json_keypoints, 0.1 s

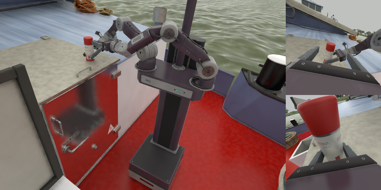R 109 -648 1096, 92 -5 -40, -5 -100 0, 65. L 136 -487 1249, -33 -94 -10, -94 33 0, 110. Camera 1015 273 1639, -74 -36 -58, -48 87 7
{"right": {"points": [-0.9, -642.9, 1143.9, 111.2, -605.9, 1096.0, 106.7, -691.1, 1095.7]}, "left": {"points": [175.5, -374.1, 1260.8, 74.4, -465.0, 1248.6, 197.0, -508.3, 1248.5]}}

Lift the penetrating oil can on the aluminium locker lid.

{"right": {"points": [6.5, -624.2, 1164.6, 114.5, -581.8, 1116.0, 117.8, -657.0, 1116.0]}, "left": {"points": [175.4, -373.5, 1261.1, 74.4, -464.4, 1248.9, 197.0, -507.7, 1248.9]}}
